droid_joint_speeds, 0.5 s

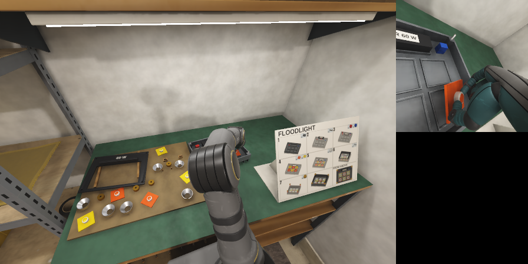R joints -29 28 -61 109 16 23 19, 485 -223 60, 1 0 -100, 60 -80 0, 8, tips 15 24 90, 15 52 92, 5 37 56. Torso joints 494. Base. Camera 21 132 619, 75 -24 -62, -31 -95 0

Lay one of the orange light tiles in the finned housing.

[0.04, 0.17, 0.05, 0.01, 0.08, -0.07, 0.14, 0.94, 0.000, 0.000, 0.000, 0.000, 0.000, 0.000, 0.000, 0.000, 0.000, 0.000, 0.000, 0.000, 0.000]
